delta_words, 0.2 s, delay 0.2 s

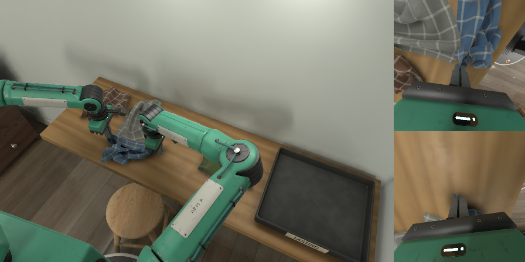R -147 913 582, 0 100 0, -33 0 -95, 2. L -350 872 630, 1 100 0, -23 0 -97, 3. Base. Camera 927, 0 80 60, 100 0 0

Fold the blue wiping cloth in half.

R left 1 up 13 near 7 ccw 1 close 2 L up 3 near 2 cw 1 close 2 B500500500
